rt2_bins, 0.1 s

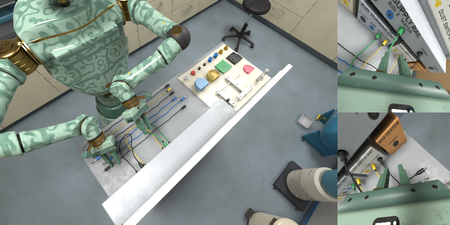R 508 -216 101, 72 -7 -69, -37 -88 -29, 25. L 503 -24 178, 77 -6 -64, 32 -82 47, 25. Base. Camera 719 -128 855, -29 31 -91, 67 75 4

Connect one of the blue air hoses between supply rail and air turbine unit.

0 123 125 128 126 131 113 197 122 141 124 133 132 142 197 128 128 128
